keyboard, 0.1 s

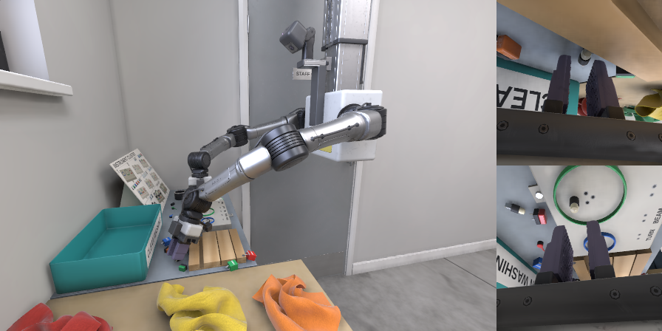R -204 356 898, 2 99 -17, 98 1 22, 19. L -227 415 615, -35 87 -35, 70 0 -71, 20. Base. Camera 1292, 0 22 98, 100 1 0

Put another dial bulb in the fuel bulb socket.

L> r11 w1 i3 l2
